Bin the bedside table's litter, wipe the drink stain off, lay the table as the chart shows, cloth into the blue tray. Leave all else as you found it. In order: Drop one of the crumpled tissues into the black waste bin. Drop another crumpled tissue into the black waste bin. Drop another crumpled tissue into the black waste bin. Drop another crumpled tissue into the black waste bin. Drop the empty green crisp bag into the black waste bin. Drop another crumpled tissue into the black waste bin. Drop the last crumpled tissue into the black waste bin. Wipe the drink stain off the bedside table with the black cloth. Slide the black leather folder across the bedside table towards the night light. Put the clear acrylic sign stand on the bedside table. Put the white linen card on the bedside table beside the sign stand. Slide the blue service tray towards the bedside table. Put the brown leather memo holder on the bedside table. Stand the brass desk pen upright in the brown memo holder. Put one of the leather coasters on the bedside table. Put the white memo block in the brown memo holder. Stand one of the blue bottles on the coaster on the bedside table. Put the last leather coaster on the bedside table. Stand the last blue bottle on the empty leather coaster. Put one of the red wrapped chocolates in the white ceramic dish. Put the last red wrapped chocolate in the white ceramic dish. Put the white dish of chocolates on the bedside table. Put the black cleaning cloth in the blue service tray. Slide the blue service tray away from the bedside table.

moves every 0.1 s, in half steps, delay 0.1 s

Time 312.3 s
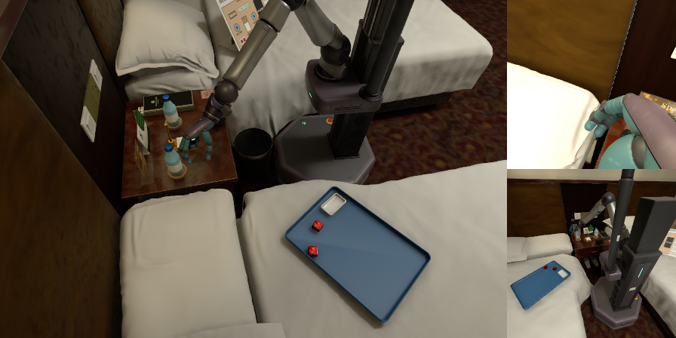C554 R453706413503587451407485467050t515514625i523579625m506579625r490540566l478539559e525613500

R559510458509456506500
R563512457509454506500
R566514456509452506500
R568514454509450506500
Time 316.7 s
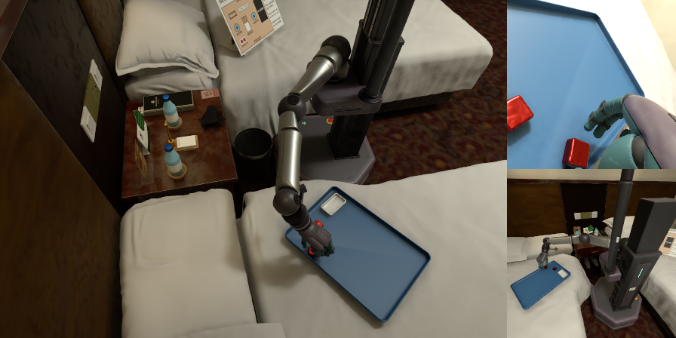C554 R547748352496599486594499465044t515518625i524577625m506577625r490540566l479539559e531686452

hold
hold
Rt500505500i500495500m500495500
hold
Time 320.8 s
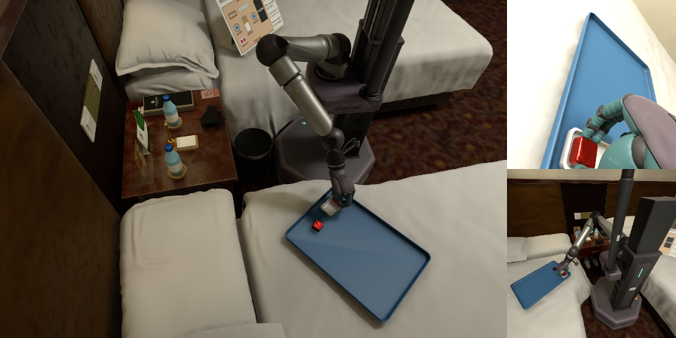C554 R575748400489599493550499413032t515521624i524565625m506570625r490542558l478541553e513646476

Rt500499500
Rt500501500i500506501
hold
Ri500507502
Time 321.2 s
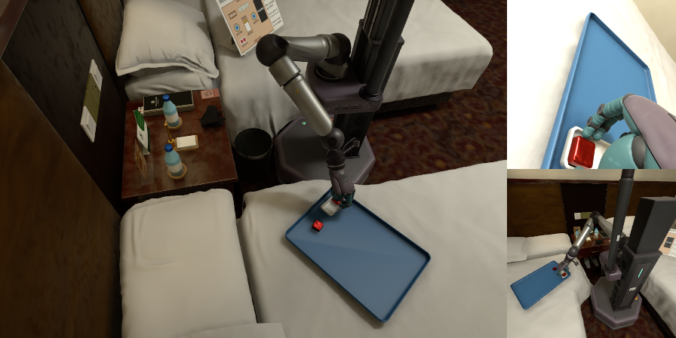C554 R575749400489599493550499413037t515519624i523567624m506574625r490542558l478541553e513646476

hold
Ri501506501
hold
hold
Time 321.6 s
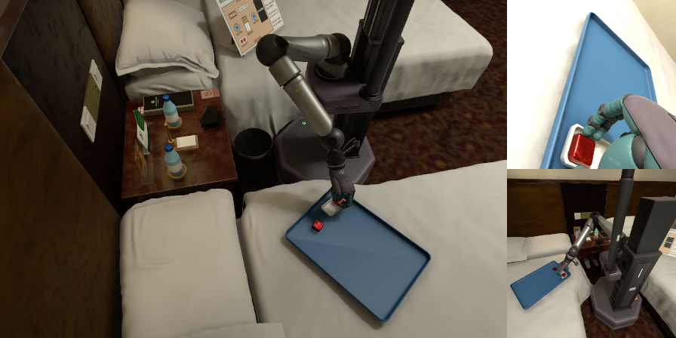C554 R575748400489599493550499413038t515519624i523571625m506574625r490542558l478541553e513646476

R500496500
R498478498t500494500i500515500m500507500r500498503l500500502
R493460493500498500500i500517500r500497504
R482456478502490498500i500514499r500499506l500498505e517456509
R466464463503484496500i500499500e504482509
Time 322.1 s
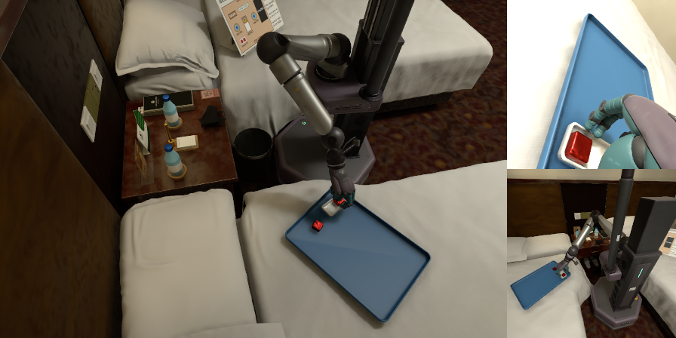C554 R575746399489599493550500413051t515515624i524583626m506579625r490540560l478541554e514643477

R455472449505480495500i500494500r500501503l501499504
R443474434506474491500r500500502
R437474423506468489500i500497500r500500502
R430476419507464487500
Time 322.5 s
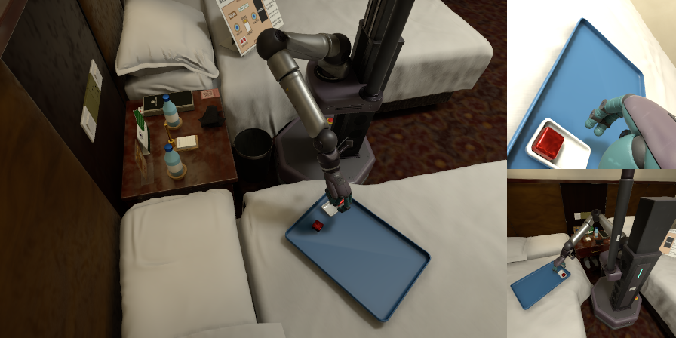C554 R568741392491599495558501419053t515513624i524581625m506581625r490541565l479539559e512645479

R430478421507464487500
R439482433506468489500
R455486449503476493500
R472490468503484496500
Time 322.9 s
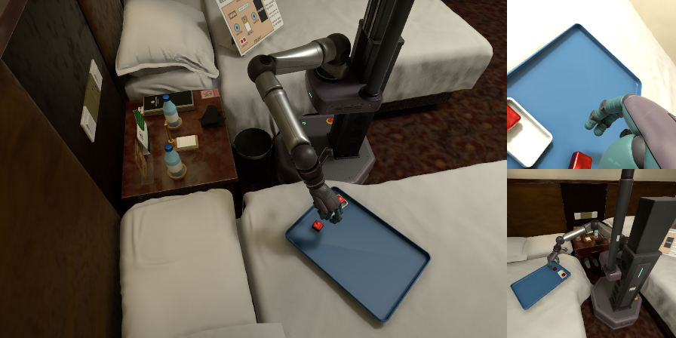C554 R557737378499600498573499431052t515513624i524580625m506581625r490541566l479539559e506667477

hold
hold
hold
hold
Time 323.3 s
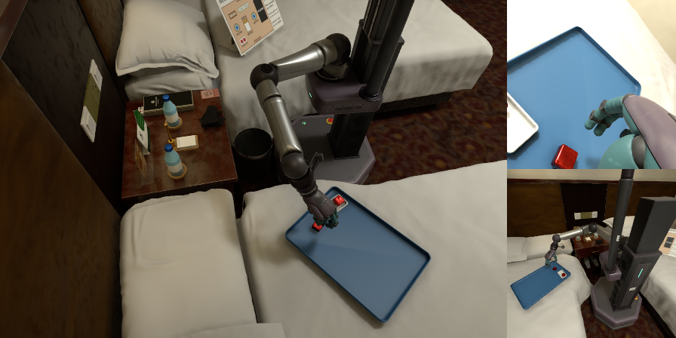C554 R553736374501600500577499437052t515513624i524580625m506581625r490541566l479539559e508671474

R502518500
R502538500500498500500t500504500i500495500m500495500e503528493
R502560500i500498500m500498500r500500499e503544493
R502566500t500504500i500496500m500496500r500499500
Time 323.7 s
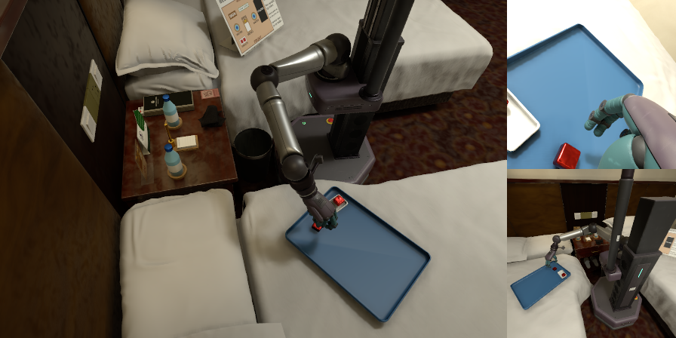C554 R553740374501600500578499437048t515515624i524578625m506578625r490541566l479539559e508672474

R502562500t500503500
R502550500t500499500i500499500m500499500r500500501
R502530500498498502500t500504500i500498500m500498500r500500499
Rt499500500i500499500m500499500r500501500
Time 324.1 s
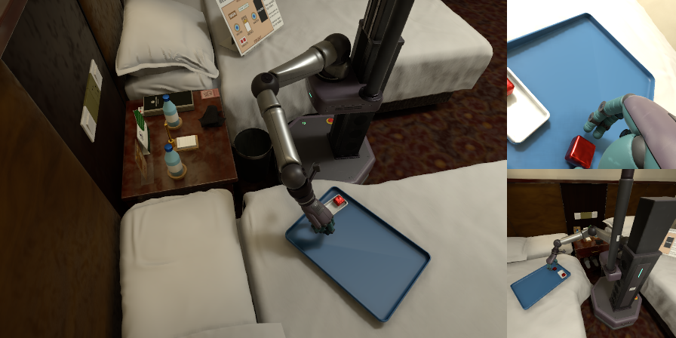C554 R554750374502600500578499437044t515517624i524576625m506576625r490540566l479539559e509679473

Ri500500501m500500499
R502498502500500500500t500504500i500495500m500495500
hold
Ri500493499
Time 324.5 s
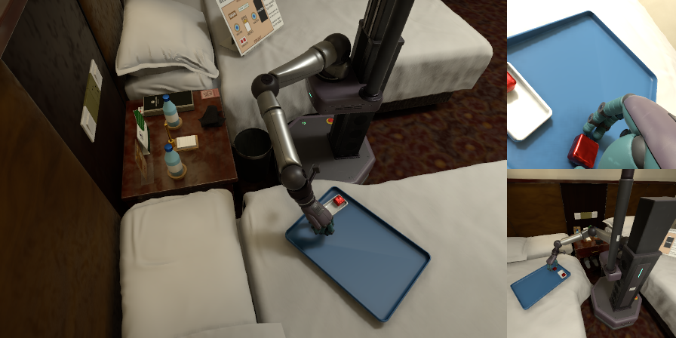C554 R554751374501600499578499438038t515520624i524573626m506573625r490541566l479539559e509680473

Rt500504500i500494500m500495500
Rt500504500i500495500m500495500
Rt500499500i500501500m500495500
Rt500502500i500498500m500499500
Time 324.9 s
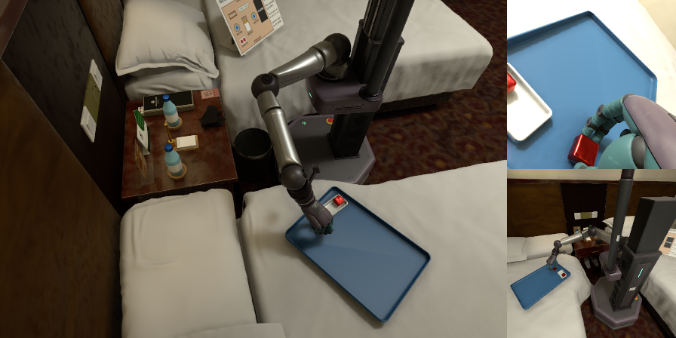C554 R554751374501600499578499438030t515523624i524567626m506568626r490541566l479539559e509680473

Rt500507499i499496499m500498499r500500498l500500499
Rt501509498r500500497l500500497
Rt501509498i499495499m500496498
Ri500495499r500500497l501500497
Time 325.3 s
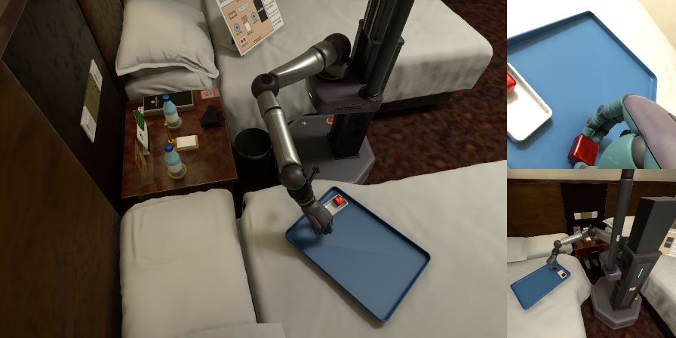C554 R554751374501600499578499438028t515524624i523567625m506567625r490541564l479539557e509680473

Rm500496499r500500497
Rl501501498
Rt500508499r500500497l500501498
hold
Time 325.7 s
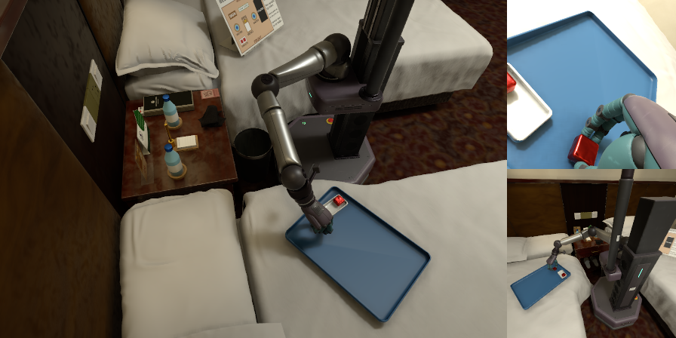C554 R554751374501600499578499438028t515524624i524566626m507567625r490540561l479540555e509680473

R505486505500502500500
R510466512500506500500r499501498l500501499
R528454534500514500500
R553460563500528500500e476418540
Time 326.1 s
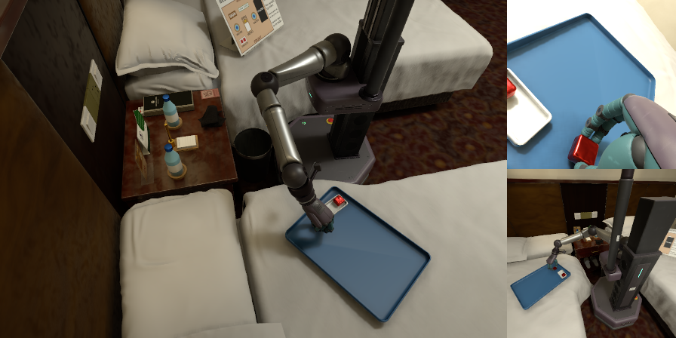C554 R555748375501600500577499436028t515524625i524566626m507567625r490541558l479541553e508679473

R572478583500536500500e482400541
R575496588500538500500e499388528
R559512572500530498500e512408510
R536526546500520498500e515446497
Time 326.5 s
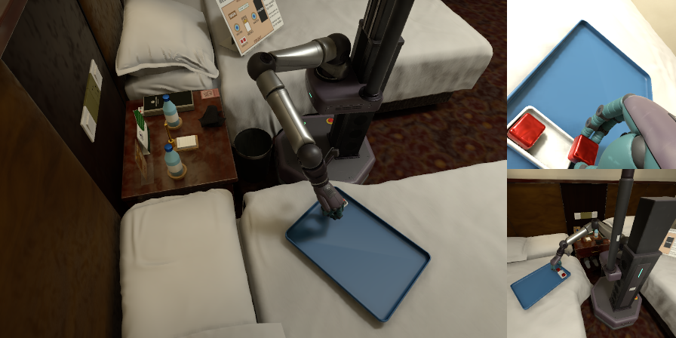C554 R565745387500600499564499423028t515524625i524566626m507567625r490541558l478541553e505663479

R518530522t501504499i500498499m500498499e510486492
R507520507t500501500i500500501m500499500
Rt500498500i500502500m500502500
Rt500496500i500504500m500505500
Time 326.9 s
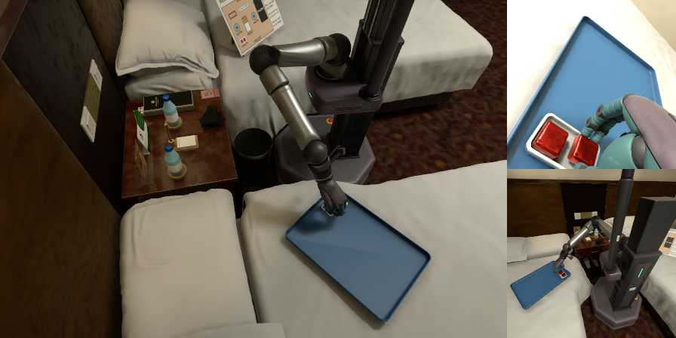C554 R568749391501600499559498419029t515523625i524566626m507567626r490541558l478541553e507657479

Rt500490500i500513500m500512500r500500502l500500502
Rt501478499i500523499m500520499
R500502502t501477499i500517499m500518499r500499506l501497503
Rt501483499i500508500m500509500l501498503
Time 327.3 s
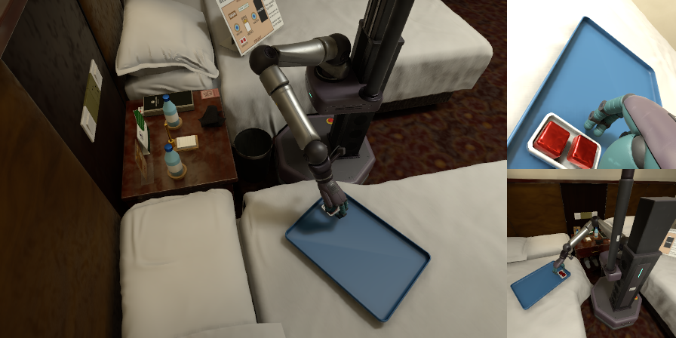C554 R568749391501600499559499419060t515509624i524584626m507583625r490541560l478541554e507657479

Rt500499500m500501500r500499505l500500503
Rt500504500r500500502l500500503
Rt499506500r500500502
Rt500503500
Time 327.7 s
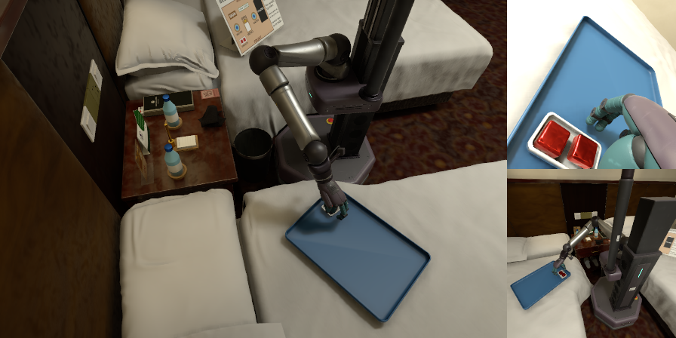C554 R568749391501600499559499419069t515504624i524588626m507588625r490540565l478539558e507657479

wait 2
R514498513t500504500m500499500
R524500523t500509500i499498500m500497500r500500498l501500499
R526508523t500503500i499501499m500499500r500501500l501500501
R519516518t500498500i500499499r500500501
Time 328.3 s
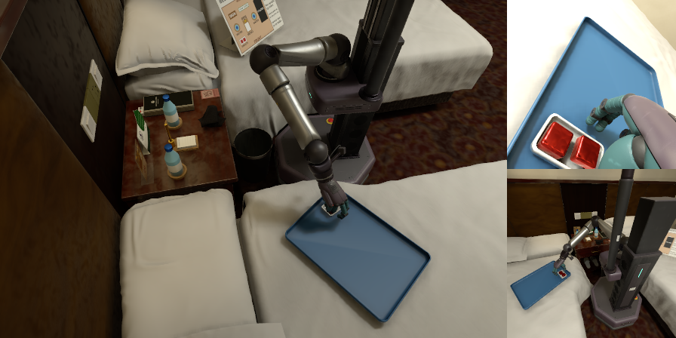C554 R570749393501600499559499419063t515509624i524587626m507586625r490540566l479539559e508655478

R510516510502500500500r500500501l500500501
Ri500499500
hold
Rt500506500i500494500m500495500
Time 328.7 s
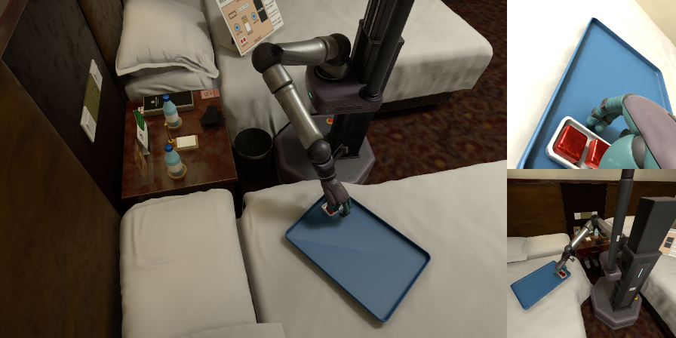C554 R572751395501600500559499419063t515508624i524586625m507586625r490540566l479539560e509654477

hold
Ri500494500m500495500
Rt500504500i500495500m500495500
Rt500499500i500495500m500495500
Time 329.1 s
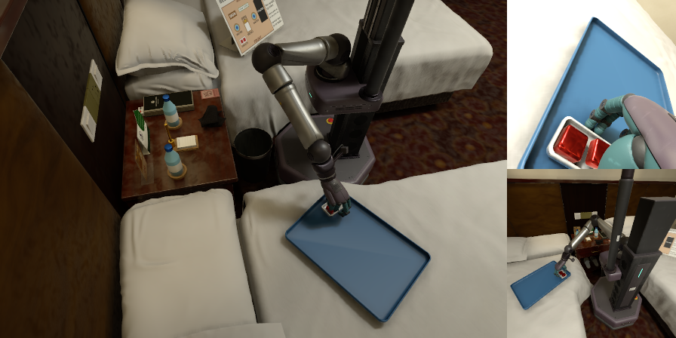C554 R572752395501600500559499419053t515513624i524581625m507581625r490540566l479539560e509654477

Ri500495500m500495500
Rt500501500i500500501m499500500
Rt500509500i500499500m500499500r500500499l500500499
Rt501517498i499496499m500497499r500500497l501500497
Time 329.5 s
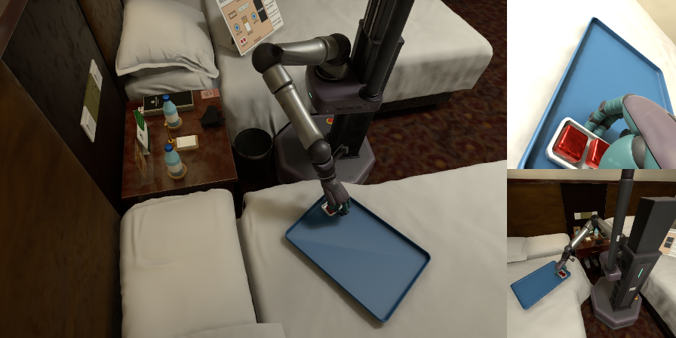C554 R572752395501600500559499419051t515511624i524577625m506577625r490540566l479539560e509654477

Rt501518497i499492498m500492498
Rt501516498i499491499r500500497l501501497
Rt501516498i499489499m500489498r500500497l501500497
Rr500500497l500500498
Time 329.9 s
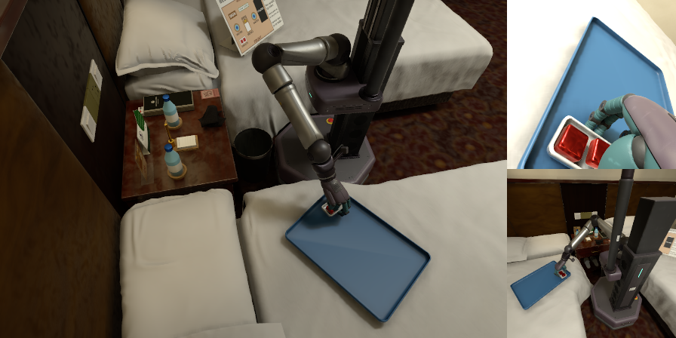C554 R572752395501600500559499419047t515515624i523578625m506578625r490540563l479540556e509654477

Rm500491498r500500497l500500498
Rt501518497r500500497l500500498
hold
Ri500491499m499492498r500501498l500501498
R502484502
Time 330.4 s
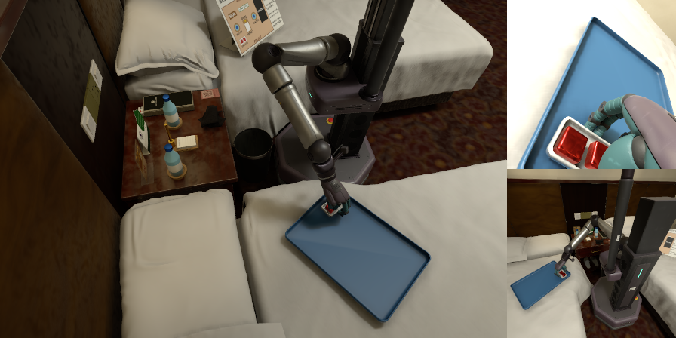C554 R572752395501600500559499419047t515514624i523576625m507576625r490540559l479539553e509654477

R500458502
R485436505498508500500r500501499l500501499
R457426514500522500500e495436546
R430434523500534500500e501418557
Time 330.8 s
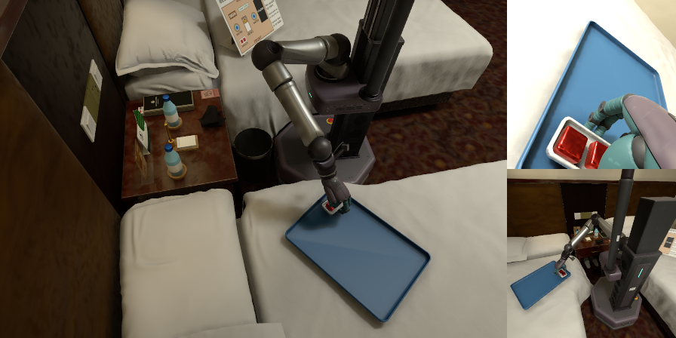C554 R571747395501600500558499419047t515515624i524576626m506577625r490541558l478541552e509651479

R413446530500542500500r499501499l500501500e511410559
R406458533500546500500e522406555
R404462533500548500500e533406549
R402464532500550502500e541410542
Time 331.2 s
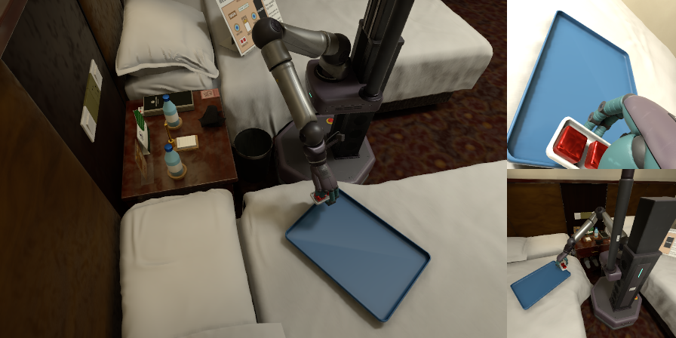C554 R559737399501600500539499408047t515515624i524576626m506577625r490542556l478542551e510636488

R402466532500550502500e548416538
R402466532500548500500e551422532
R402468532502548500500e554430527
R402468534502548500500e553438520
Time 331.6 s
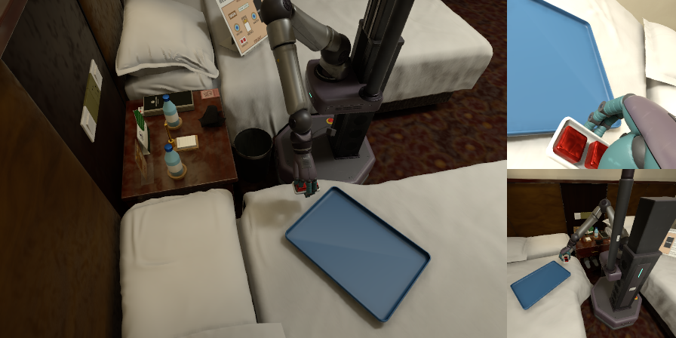C554 R542732404501600499512499401047t515515624i524576626m506577625r490542556l478542551e517622495

R402472534502548502500e552446516
R402474534500548502500
R402478534500548502500
R401480536500548500500
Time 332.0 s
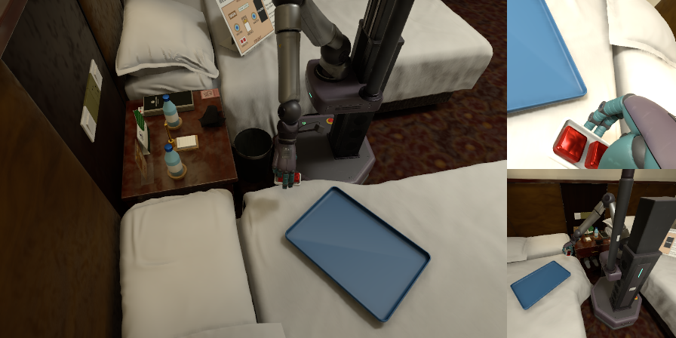C554 R526727409501600500484500401047t515515624i524576626m506577625r490542556l478542551e526612499

R401484538500548500500
R401488540500550500500
R403492540502548502500e522488494
R403494540502548502500
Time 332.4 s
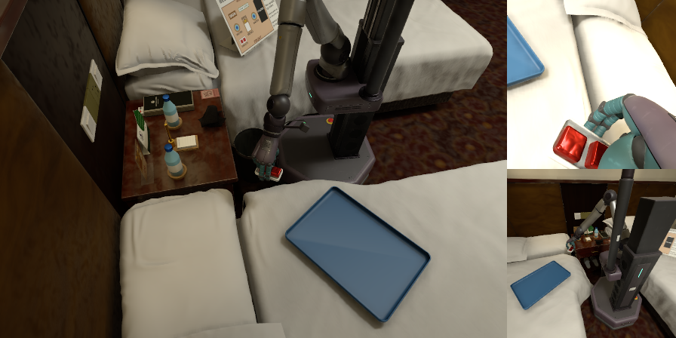C554 R509725415501600499458500409047t515515624i524576626m506577625r490542556l478542551e532607499

R402498542502548502500
R400500542500548500500
R402504544500548500500
R402508544500548500500
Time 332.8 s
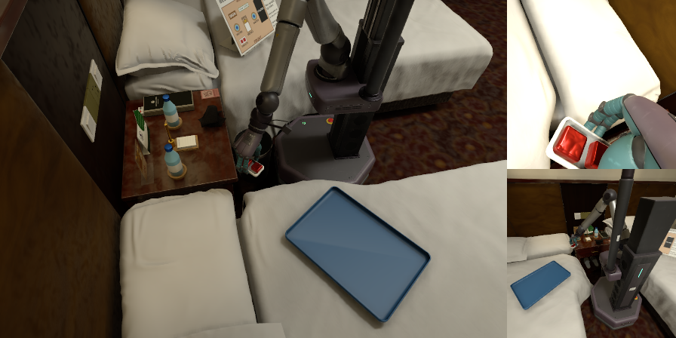C554 R493725422500600500434500424047t515515624i524576626m506577625r490542556l478542551e533607498

R402510546500550502500
R402510546502550502500e475522491
R402510546502548502500
R402512546500548500500
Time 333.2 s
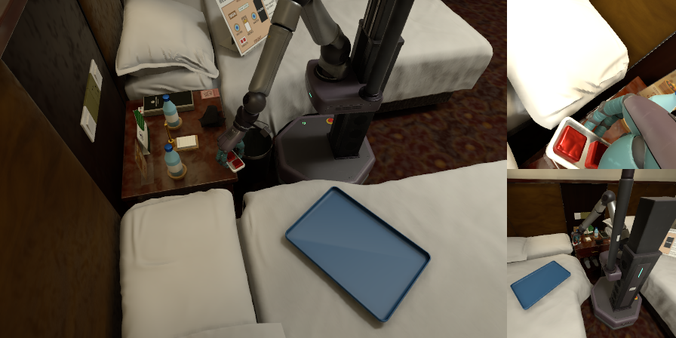C554 R476727429500600500416500446047t515515624i524576626m506577625r490542556l478542551e531609496

R402516546500548500500
R413532540500542500500
R433554532500532500500
R459568521500520502500
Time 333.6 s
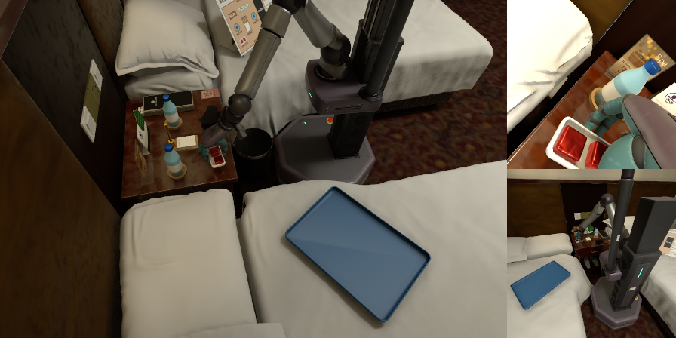C554 R460730436501600500405501470047t515515624i524576626m506577625r490542556l478542551e525615495

R482570511
R495554503500504502500
hold
hold
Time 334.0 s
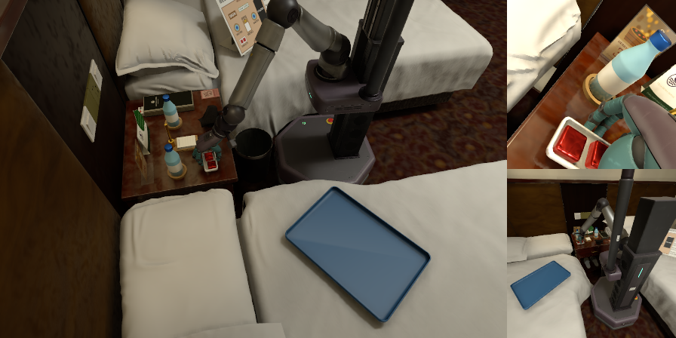C554 R454741439500600500402500479047t515515624i524576626m506577625r490542556l478542551e521622488

hold
hold
R500500502
R498502502500502500500
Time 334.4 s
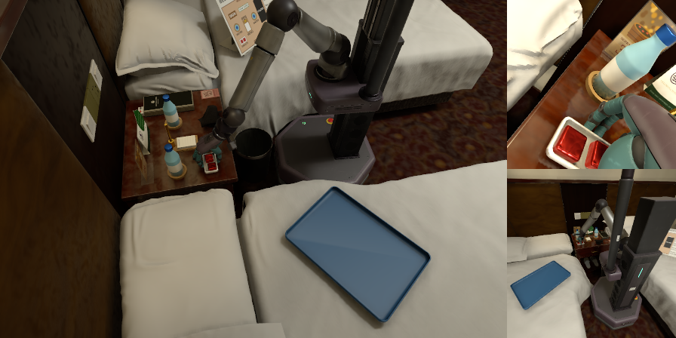C554 R454743439500600500402500479047t515515624i524576626m506577625r490542556l478542551e521623487

R498504502
R498504502
R500504500
R502506500t502518497i499491498r500501499
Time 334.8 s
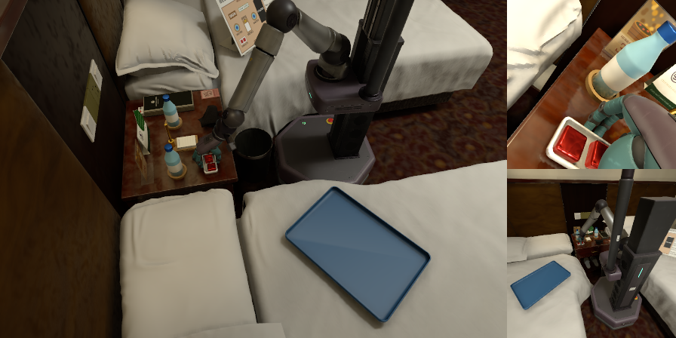C554 R454744439500600500402500480047t515515624i524576626m506577625r490542556l478542551e521624487

R502506500
R502506502
R502506502t501509499i499495500m500496499
Rt499500500i500500501m500500501r500499500e491506504
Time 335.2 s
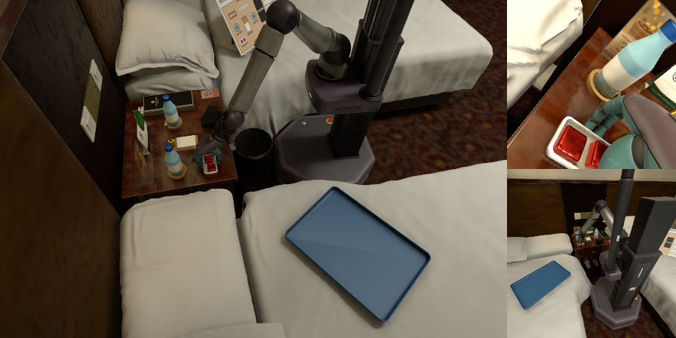C554 R454745439500600500402500480047t515514624i524576625m506576625r490543556l478542551e521624486

R502498502t500498500i500502500m500502500e500500500
Rt500496500i500504500m500504500
Rt500491500i500511500m500511500r500499502l500499501
Ri500510500r500499504l501498505
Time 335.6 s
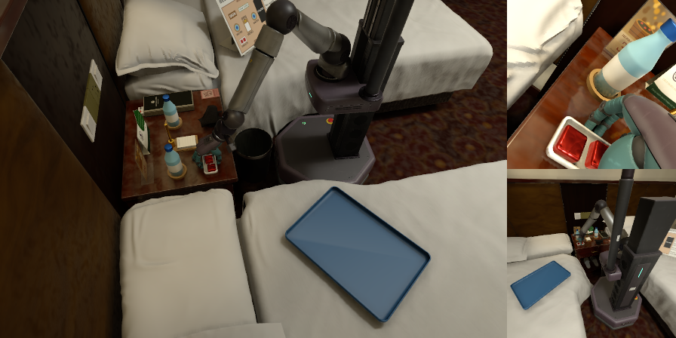C554 R454745439500600500402500480054t515511624i524579626m506580625r490542556l478542551e521624486

Rt500496500i500508499m500506500l500499503
Rt500501500i500502500m500502500r500499506l501499505
R500488500i500499500l501499504
R500464500t500501500r500500504
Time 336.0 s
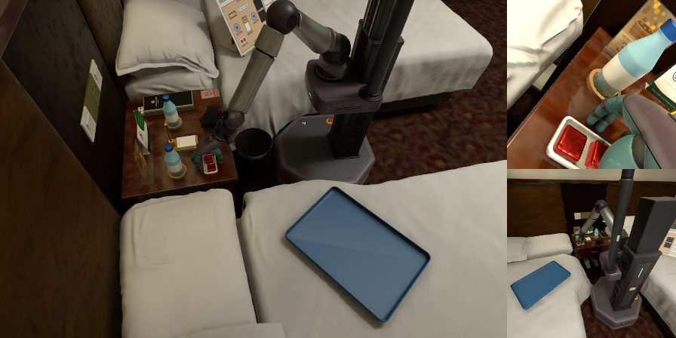C554 R454745439500600500402500480068t515506624i524589625m506587625r490540562l478540556e521624486

R500440512t500491500i500508500m500509500r500500502l500500502
R499424538i500509500r500500502l500500501
R499428571
R497446599
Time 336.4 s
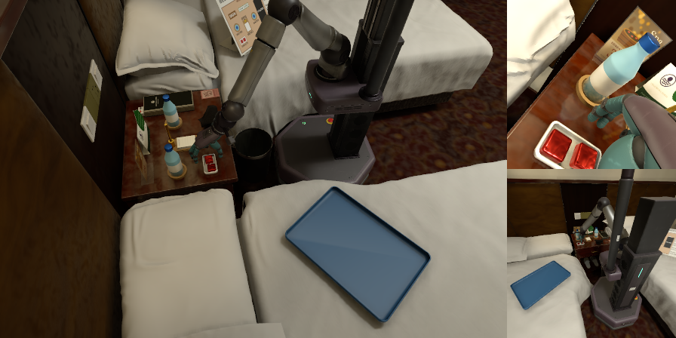C554 R453736442500600500402500480082t515498625i524595626m506595626r490540565l479539559e522620491

R495466619e518456565
R494480629e515464560
R493486631e514468556
R495486631e515472552
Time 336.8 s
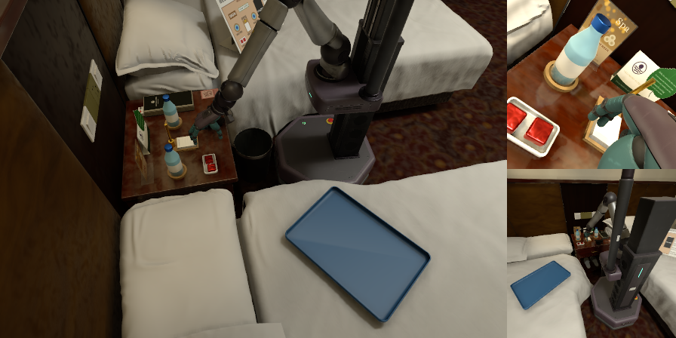C554 R452730461500600500402500480085t515497624i524596626m506596625r490540566l479539559e526611501

R495486631e515476552
R495486631e514478554
R496486629e509482557
R494488625e505484570
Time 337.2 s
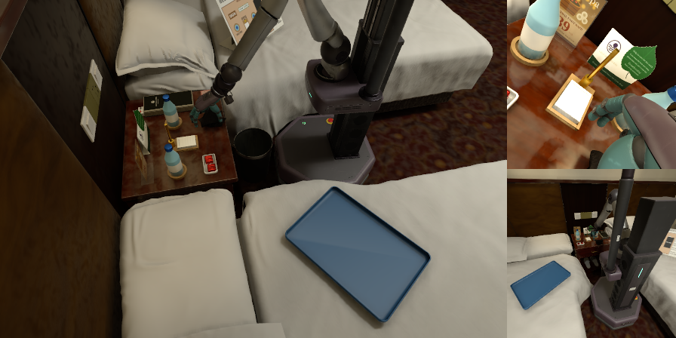C554 R451727482500600500402500480085t515497624i524596626m506596625r490540566l479539559e528607510

R495488611e503490582
R497490591e500494586
R498492563e499498569
R499494535e500500543
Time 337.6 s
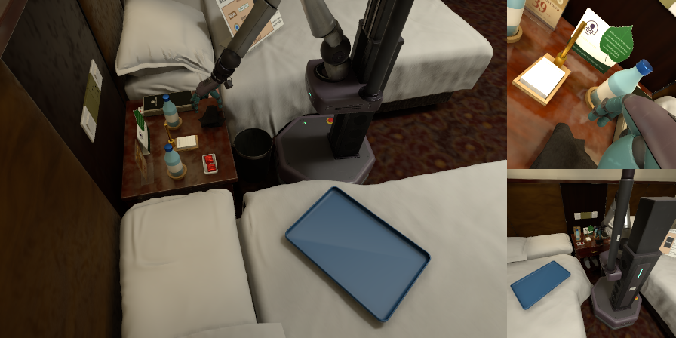C554 R450726500500600500402500480085t515497624i524596626m506596625r490540566l479539559e529605522

Re499500518
Re499502506
Re500500502
Re500500500
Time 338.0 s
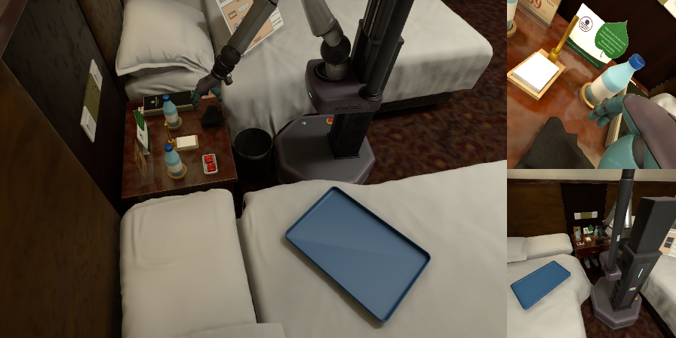C554 R450725503500600500402500480085t515497624i524596626m506596625r490540566l479539559e529605527

Re500500500
Re500500500
Re500500500
Re500500500
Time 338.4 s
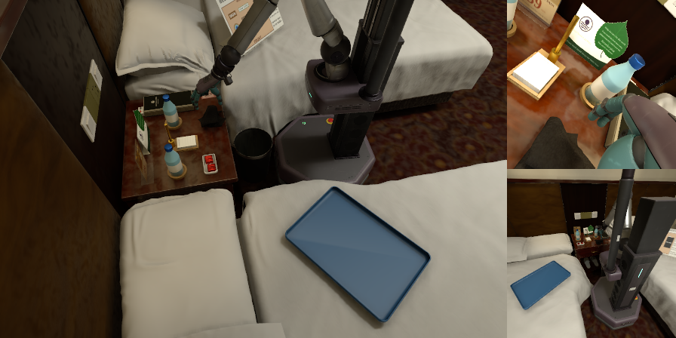C554 R450725503500600500402500480085t515497624i524596626m506596625r490540566l479539559e529605527

Re498500500
Re498500502
Re498500502
Re500500500
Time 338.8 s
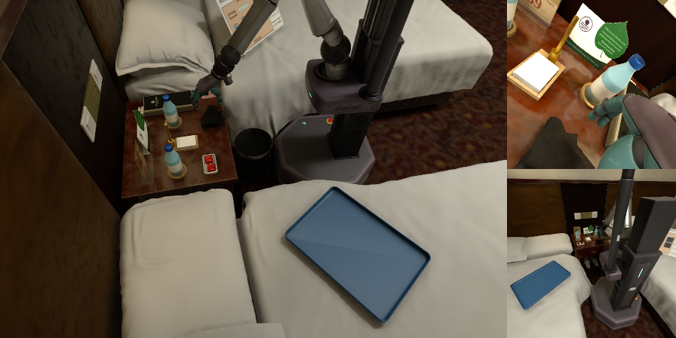C554 R450725503500600500402500480085t515497624i524596626m506596625r490540566l479539559e529605527

Re500500500
Re500500500
Re500500500
Re500500500
